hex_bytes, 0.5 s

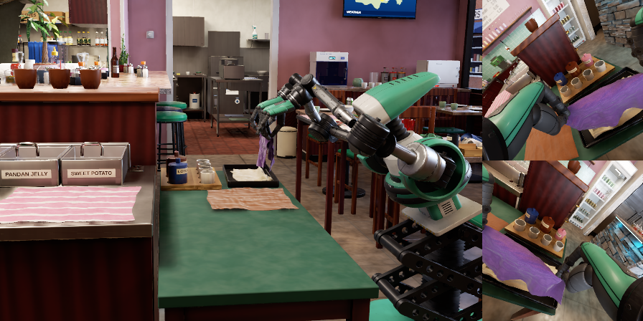R 86 262 2048, -16 98 -11, -99 -16 -5, 0, tips 11 50 116, 20 36 119, 4 64 123, -11 43 120, -27 86 110. L 96 257 1862, -18 98 7, 98 18 6, 0, tips 12 -37 121, 20 -41 122, 4 -49 123, -12 -47 122, -28 -88 109. Base. Camera 432, 0 18 98, 100 -2 0

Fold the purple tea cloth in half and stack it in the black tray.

800800800800800800FFF800800800800800800800800800800800800800800800800800800800800800FFF8008008008008008008008008008008008008008008008026CF800
